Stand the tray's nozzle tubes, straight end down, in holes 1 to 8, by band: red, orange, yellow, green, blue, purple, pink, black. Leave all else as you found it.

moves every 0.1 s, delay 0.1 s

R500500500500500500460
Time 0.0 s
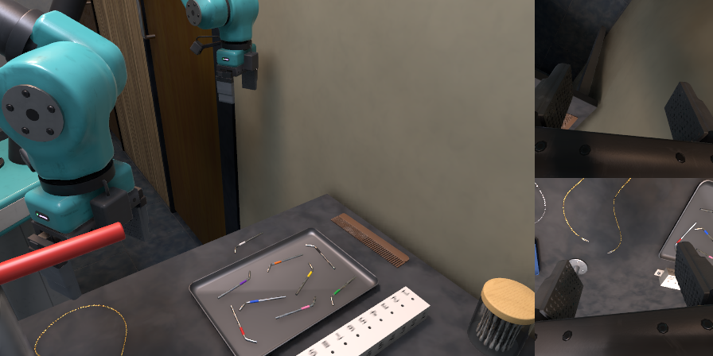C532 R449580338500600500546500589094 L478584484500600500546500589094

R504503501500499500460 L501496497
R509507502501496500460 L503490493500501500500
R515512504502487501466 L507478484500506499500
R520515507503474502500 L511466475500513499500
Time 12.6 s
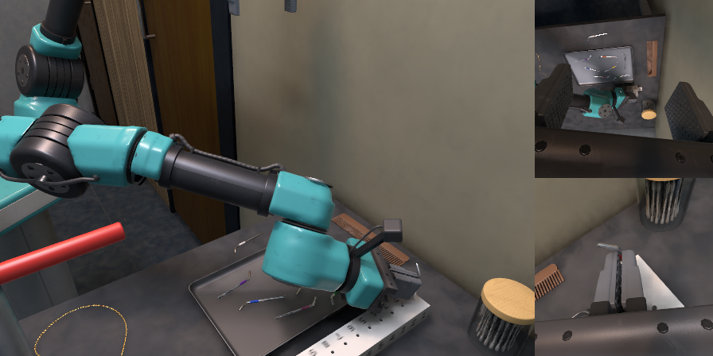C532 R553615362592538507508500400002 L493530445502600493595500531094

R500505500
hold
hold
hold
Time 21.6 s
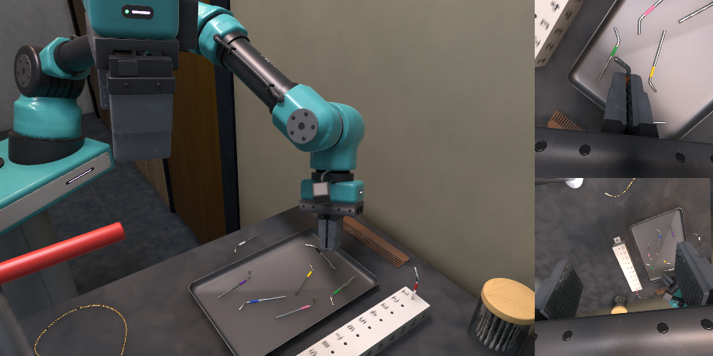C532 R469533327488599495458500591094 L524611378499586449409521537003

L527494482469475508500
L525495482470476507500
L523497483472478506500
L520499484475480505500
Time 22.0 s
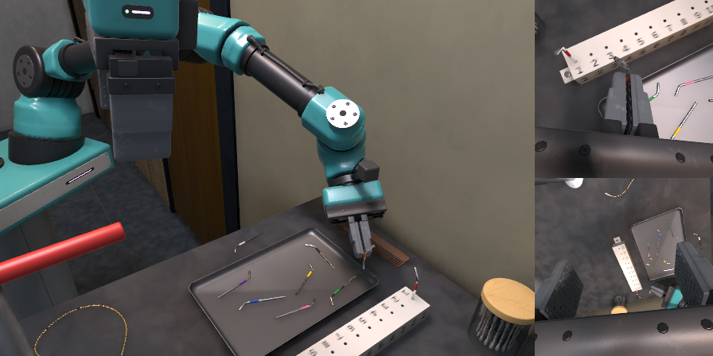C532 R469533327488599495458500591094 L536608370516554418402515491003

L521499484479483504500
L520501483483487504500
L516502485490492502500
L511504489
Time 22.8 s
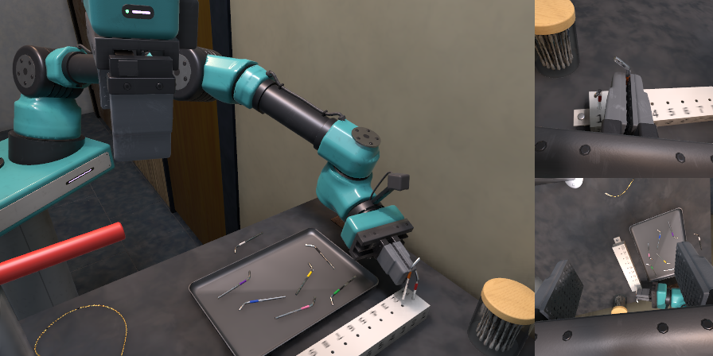C532 R469533327488599495458500591094 L548608359537526411408500462003

hold
hold
L500501500
L499503498
L499504498
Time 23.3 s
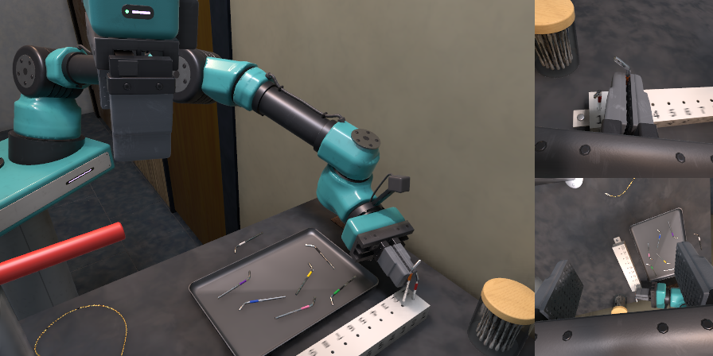C532 R469533327488599495458500591094 L548609358537526411408500462003

L499504498
L500504500
L500503500
L500502500
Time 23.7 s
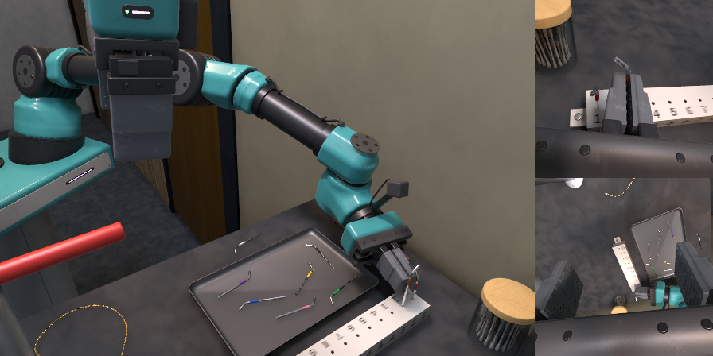C532 R469533327488599495458500591094 L548610358537526411408500462003

L500502500
L500502500
L500502500
L500503500
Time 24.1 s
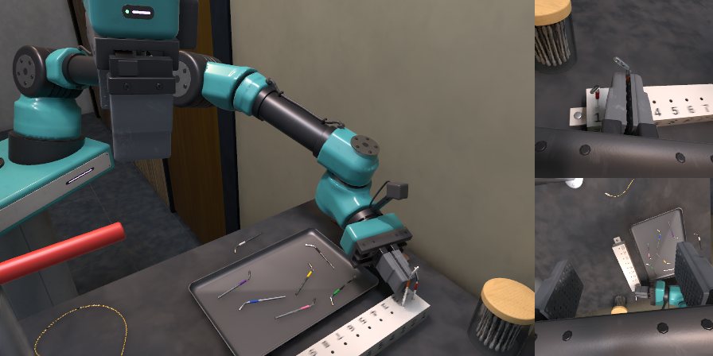C532 R469533327488599495458500591094 L548611358537526411408500462003

L500504500
L500504500
L500505500
L500505500
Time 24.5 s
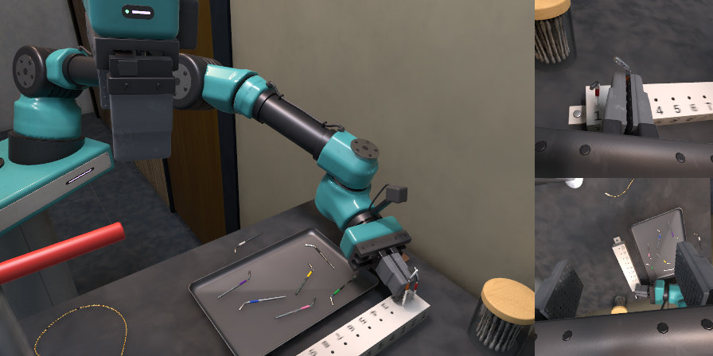C532 R469533327488599495458500591094 L548613358537526411408500462003

L500505500
L500505500
L500506500
L500504500
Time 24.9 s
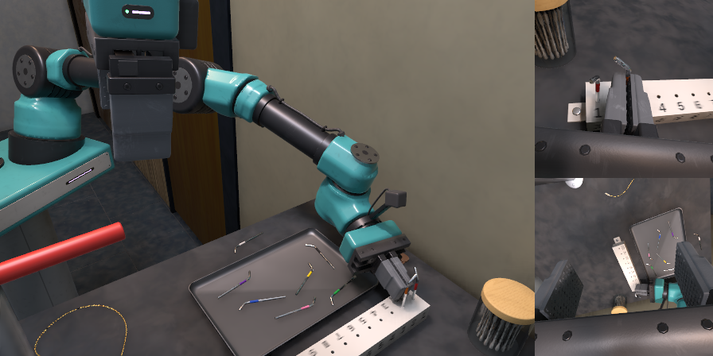C532 R469533327488599495458500591094 L548615358537526411408500462003

L500502500
hold
hold
L500500500500500500511
hold
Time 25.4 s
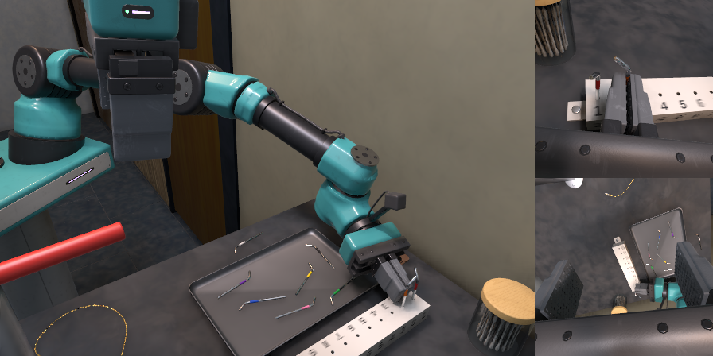C532 R469533327488599495458500591094 L548616358537526411408500462003

hold
hold
L500500501
L498498504
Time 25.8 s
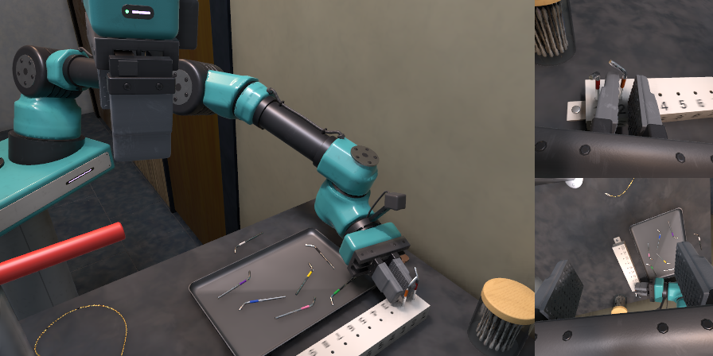C532 R469533327488599495458500591094 L548616358537526411408500462014

L496496508
L493493515502501495500
L489490520505503489500
L490488519509507478500
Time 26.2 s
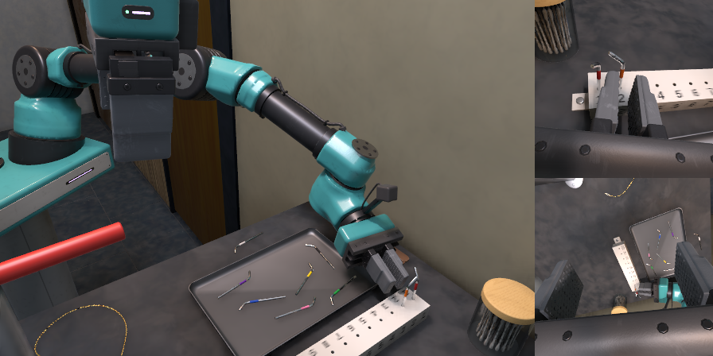C532 R469533327488599495458500591094 L546614363538526411408506462014

L493490515513510468513
L495492513515511464500
L496490511516512462500
L495490509517513461500
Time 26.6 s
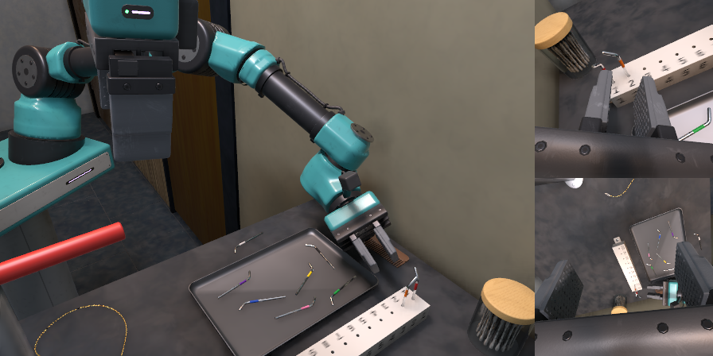C532 R469533327488599495458500591094 L543610369538526411418554481027

L494489508517515460500
L494489507518518460500
L494489506519521460500
L492489503520524460500
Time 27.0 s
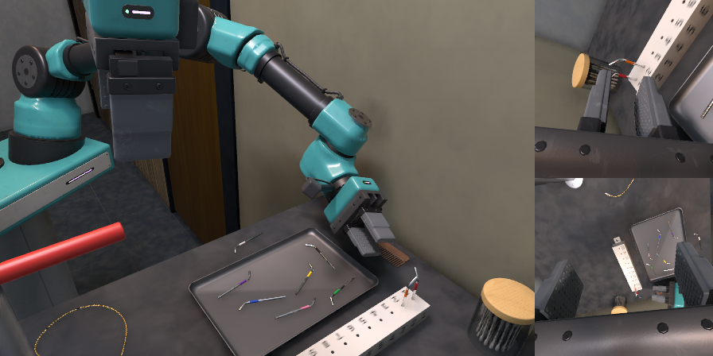C532 R469533327488599495458500591094 L540605373532529410464592516027

L492489502520526461500
L491491501519527463500
L490492500518529463500
L488492499517531463500
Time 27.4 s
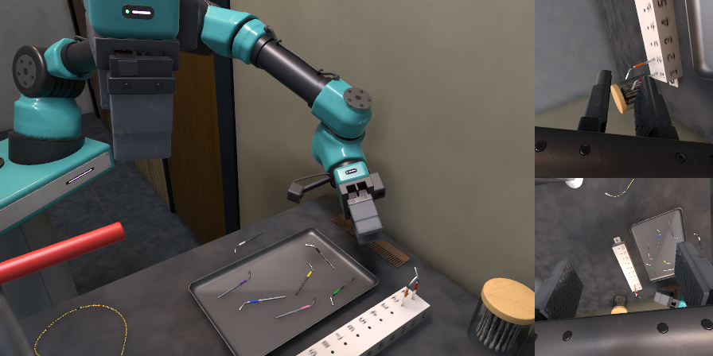C532 R469533327488599495458500591094 L536600374516541410532584544027

L487494500516531465500
L485496500515532465500
L485497500513533466500
L484499502514536468500
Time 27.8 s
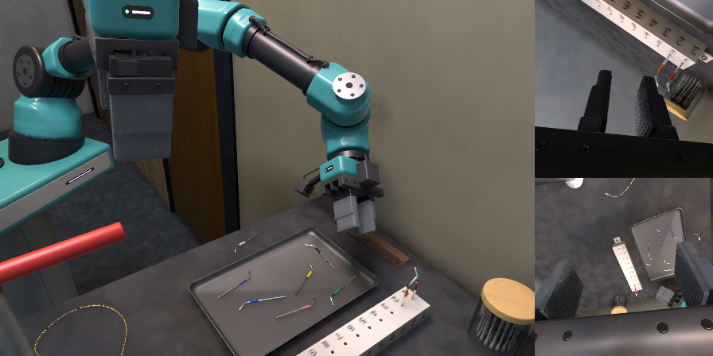C532 R469533327488599495458500591094 L530598374501557418586541530027

L483501502515537471500
L481506503520536477500
L479510505526535482500
L479517506530530486500
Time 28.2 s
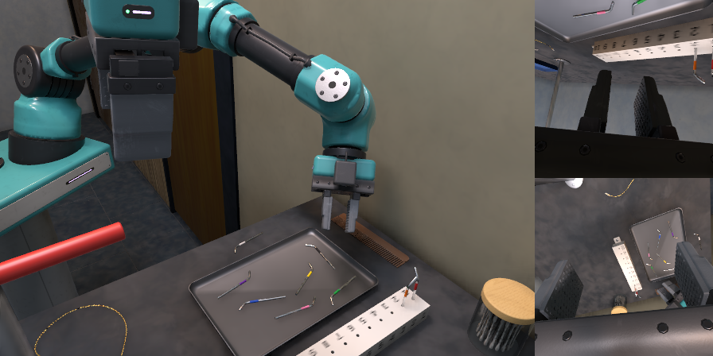C532 R469533327488599495458500591094 L522599375488579440598501481027

L481526506531525489500
L486531504521515493500
L491534503509505497500
L495527503503501499500
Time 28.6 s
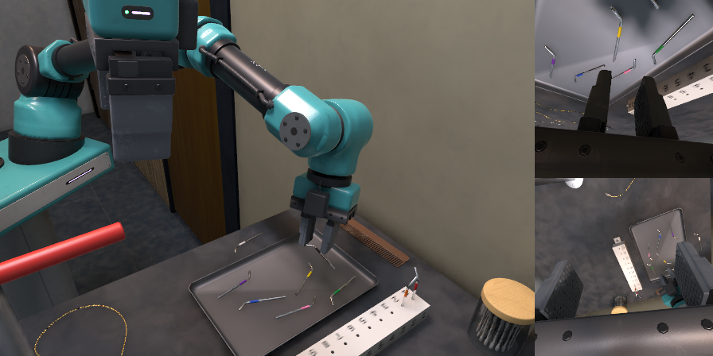C532 R469533327488599495458500591094 L516610378487596476588499452027

L497518501501500500500
L500508500
L500503500
hold
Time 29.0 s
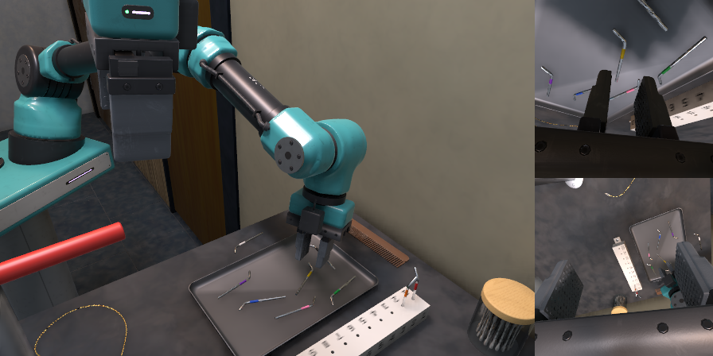C532 R469533327488599495458500591094 L515617378488597478587500451027

L500500500
L500501500500500500484
L499505500
L498510499
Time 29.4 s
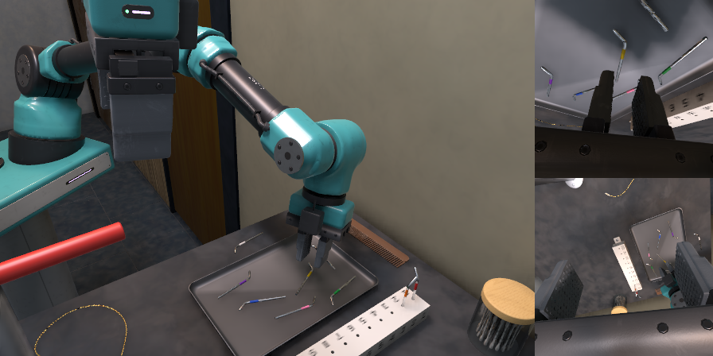C532 R469533327488599495458500591094 L515617378488597478587500451018

L497514499
L497516499
L498514499
L498512500500501500500
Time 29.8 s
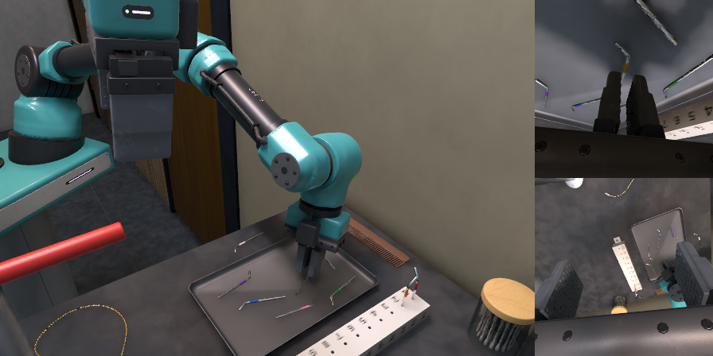C532 R469533327488599495458500591094 L513624377487597478587500452011

L499508500
L500506500
L500504500
hold
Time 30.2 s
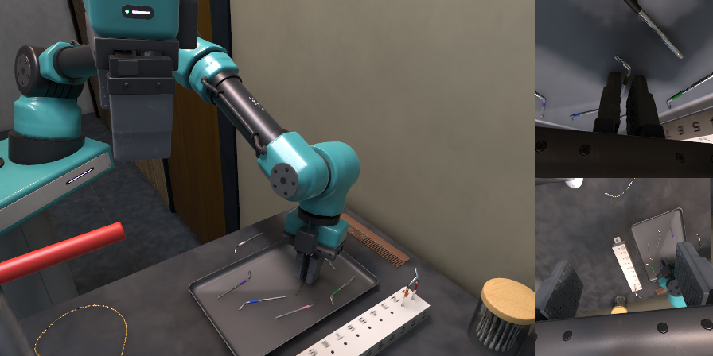C532 R469533327488599495458500591094 L513627378487597478587500451010

L500502500
L500502500500500500490
hold
hold
hold
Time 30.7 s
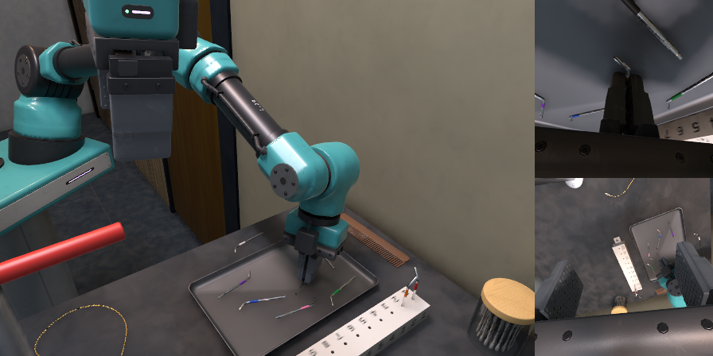C532 R469533327488599495458500591094 L513627378488597478587500451003

hold
hold
L500495499
L502488498500498501500
L507479494497489504500
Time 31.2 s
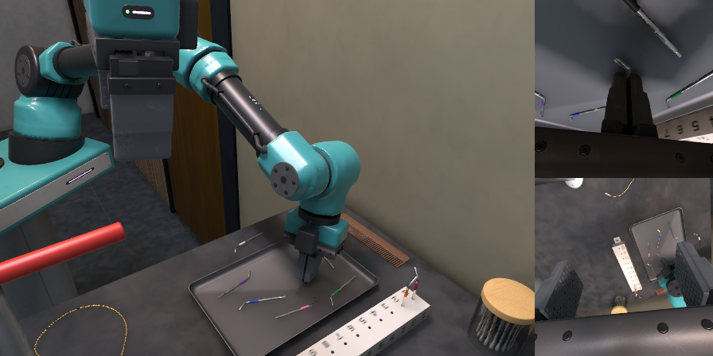C532 R469533327488599495458500591094 L514624377487597477588500452002

L513475491494479508500
L516477491491468512500
L517483491489460517500
L518486493488456520500
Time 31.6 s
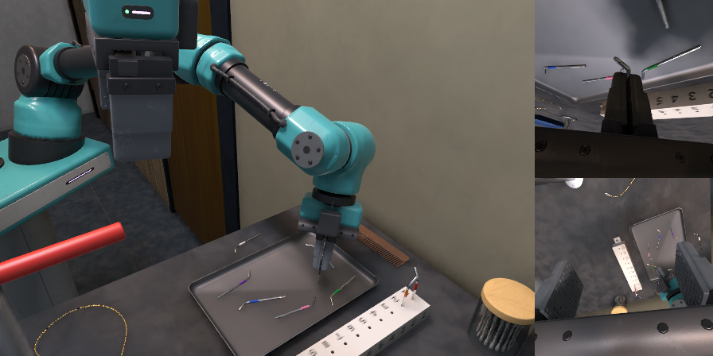C532 R469533327488599495458500591094 L519616374485592463599510486002

L517489494488457522500
L517489495489458524500
L517491496489459526500
L517492496488460527500
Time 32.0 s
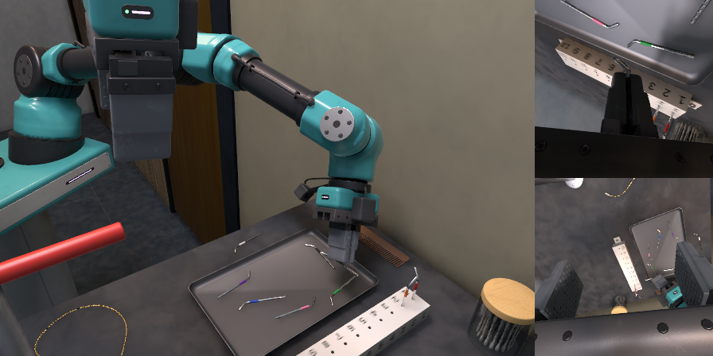C532 R469533327488599495458500591094 L526611371488578439578545542003

L516494496488461529500
L515496496487462531500
L513496496487463532500
L512498496487464533500
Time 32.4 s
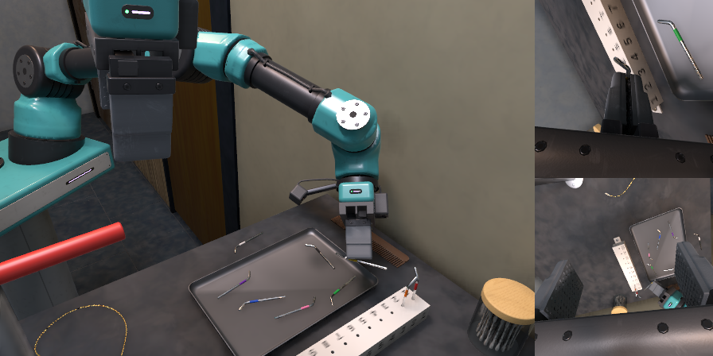C532 R469533327488599495458500591094 L533608369498561421518578560003

L510498495486466534500
L509499495484467535500
L508499494483468535500
L506501493483469536500
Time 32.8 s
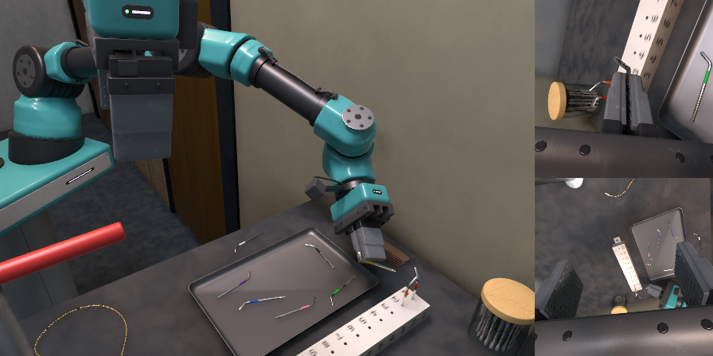C532 R469533327488599495458500591094 L538608367514545412448579532003

L504501491482471537500
L503500490480473537500
L503500489480474535500
L504500488482477532500
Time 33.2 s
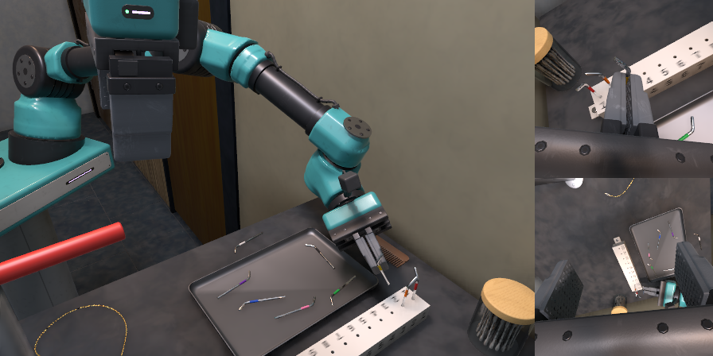C532 R469533327488599495458500591094 L539608363532532411410539482003

L505499487484482527500
L507501486489489517500
L508502487495494508500
L506503490498497503500
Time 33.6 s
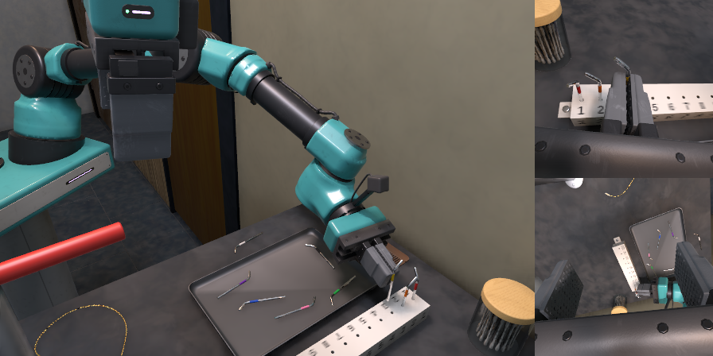C532 R469533327488599495458500591094 L542608357542526413410501457003

L504502494
L502502497
L501501499
hold
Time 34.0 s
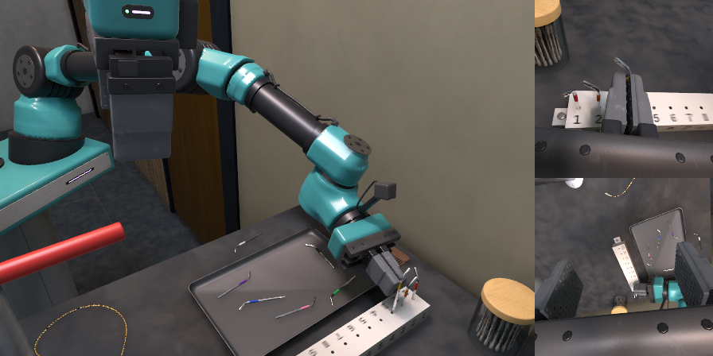C532 R469533327488599495458500591094 L544609355543526414411500455003

hold
hold
L499502500
L499504499
hold
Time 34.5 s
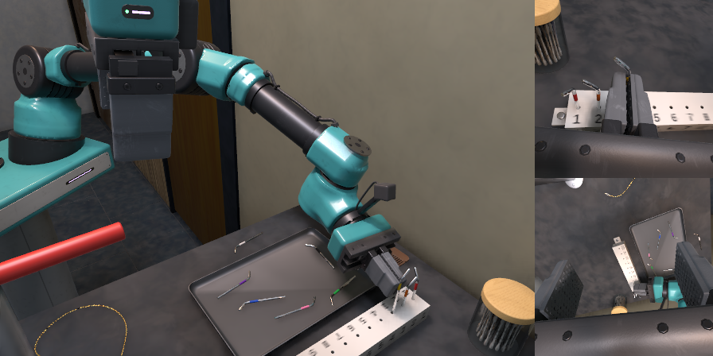C532 R469533327488599495458500591094 L543610355543526414411500455003

L500502500
L500502501
L500503500
L500503500
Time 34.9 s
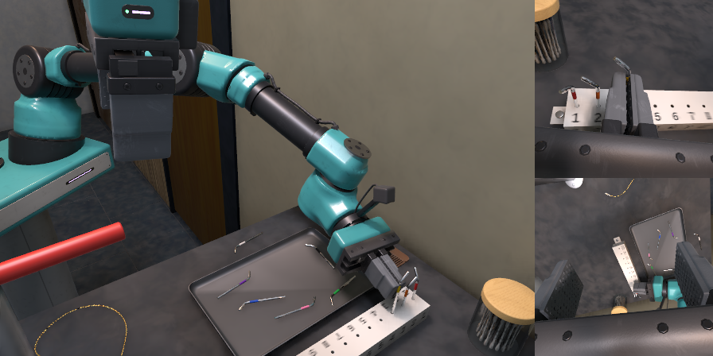C532 R469533327488599495458500591094 L543610355543526414411500455003

L500500500
hold
hold
hold
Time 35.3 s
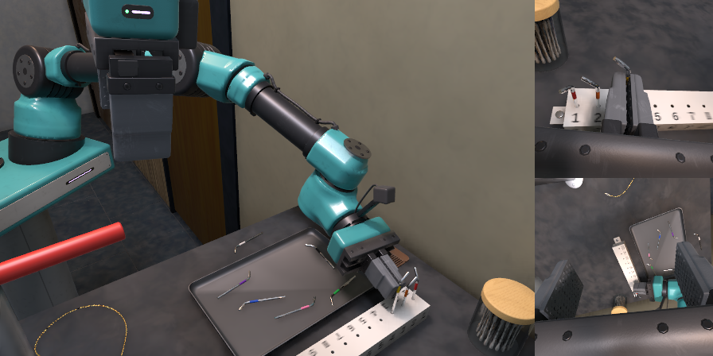C532 R469533327488599495458500591094 L543610355543526414411500455003

hold
hold
hold
L500499500
L500498500
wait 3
L500501500
hold
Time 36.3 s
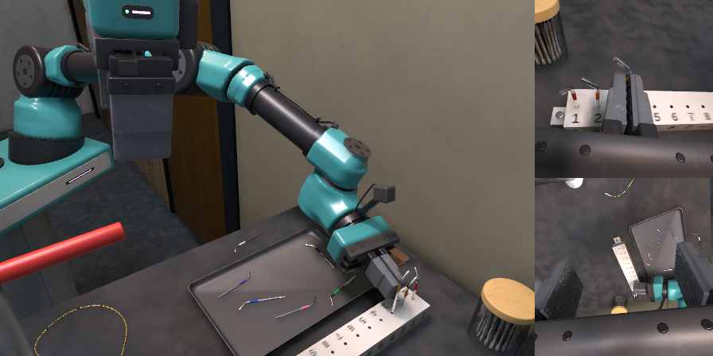C532 R469533327488599495458500591094 L543610355543526414411500455003

L500502500
L500502500
L500502500
L500502500
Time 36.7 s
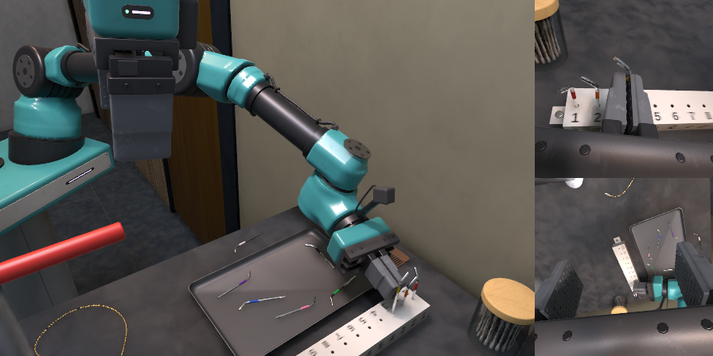C532 R469533327488599495458500591094 L543611355543526414411500455003

L500503500
L500504500
L500504500
L500505500
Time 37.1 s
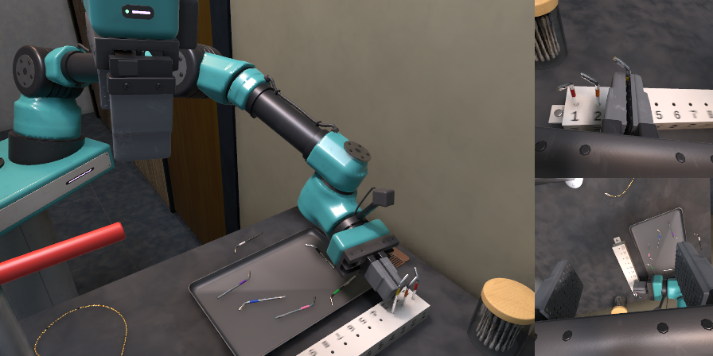C532 R469533327488599495458500591094 L543612355543526414411500455003

L500505500
L500505500
L500504500
L500505500
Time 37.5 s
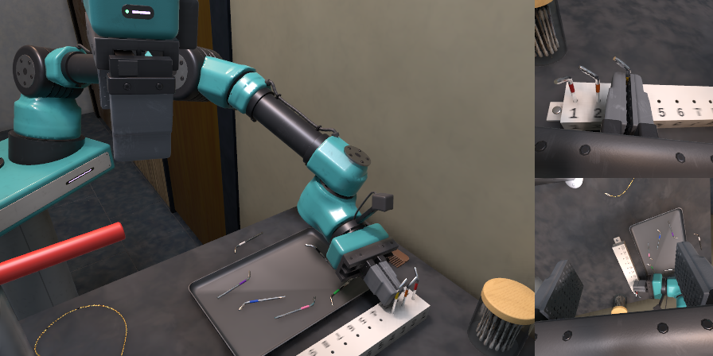C532 R469533327488599495458500591094 L543614355543526414411500455003

L500505500
hold
hold
hold
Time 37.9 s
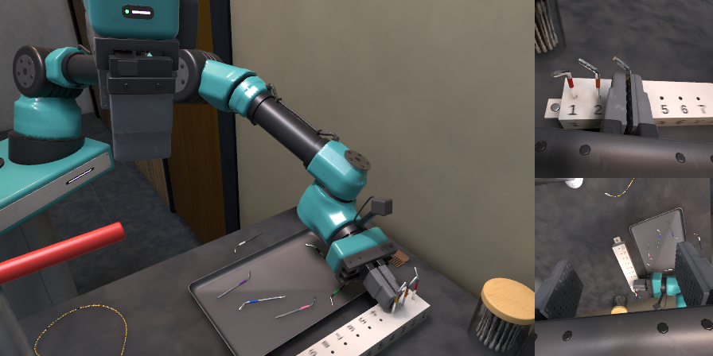C532 R469533327488599495458500591094 L543616355543526414411500455003

L500500500500500500511
hold
hold
hold
L499499502
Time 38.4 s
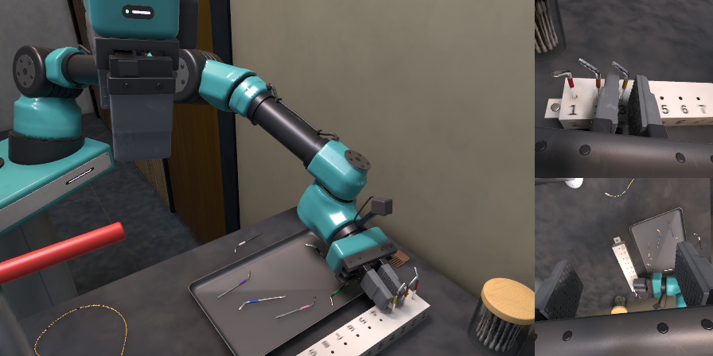C532 R469533327488599495458500591094 L543616355543526414411500455014

L497497506
L493492514
L487487523
L484484530503505498513
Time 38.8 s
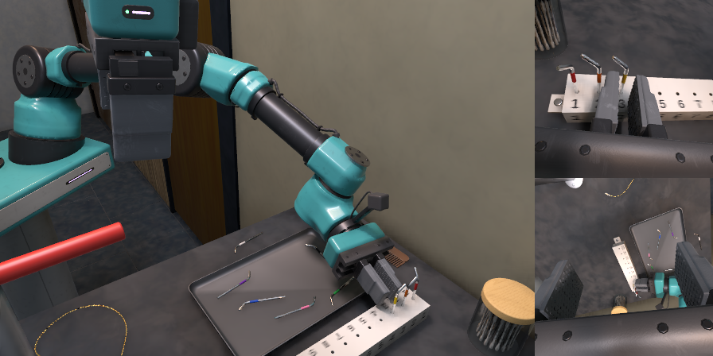C532 R469533327488599495458500591094 L541613359544526414411500455014

L482486533508513494500
L483489528512520491500
L488494518514522491500
L492498512516522492500
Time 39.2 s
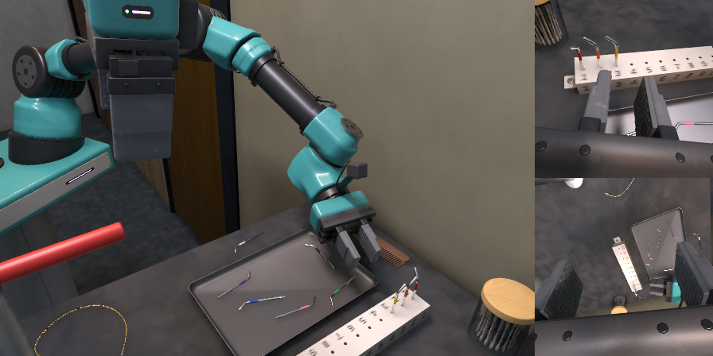C532 R469533327488599495458500591094 L534608371528534410404514475027

L494500508519523492500
L495500506522523491500
L495502504525522490500
L496502503528522490500
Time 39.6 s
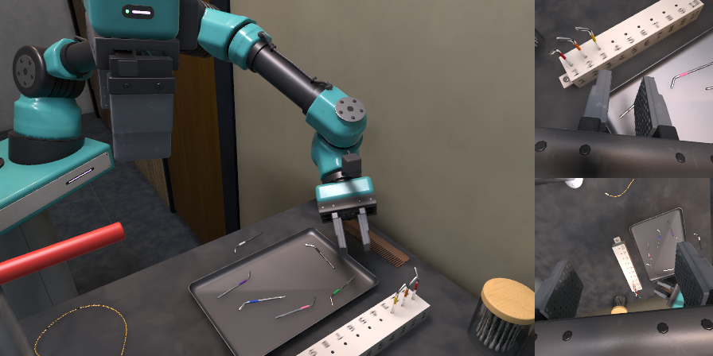C532 R469533327488599495458500591094 L531608374507553416404526509027

L496503500532521489500
L496504498534518487500
L496504496537516485500
L497505496538513483500
